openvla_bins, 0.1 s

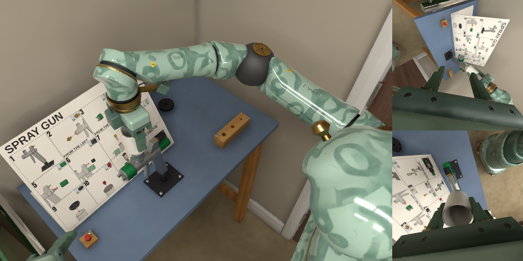R -146 18 797, 0 62 78, 62 61 -49, 53. L -202 212 575, 0 -19 98, -33 -93 -18, 60. Base. Camera 905, 0 -63 -78

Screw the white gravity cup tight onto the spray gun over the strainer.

128 128 128 127 150 155 111 128 128 128 128 128 128 139 128 128 128
